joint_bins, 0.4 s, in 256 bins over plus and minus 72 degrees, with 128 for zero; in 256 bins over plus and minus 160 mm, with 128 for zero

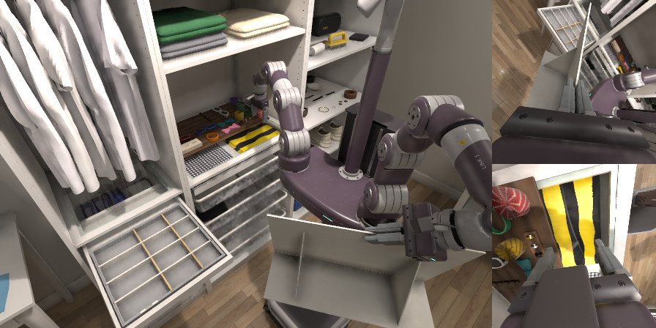R joints 115 41 19 64 0 52 64, -157 -655 158, -3 -6 -100, -2 100 -6, 79. L joints 50 -3 18 89 -139 -104 -90, 328 286 461, 23 -72 -65, -70 -59 41, 7. Torso joints 800. Base. Camera 750 422 959, -46 -63 -63, -79 62 -4

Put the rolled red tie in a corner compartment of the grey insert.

128 127 129 129 128 127 128 213 128 129 128 127 128 128 128 0 128 78 68 128
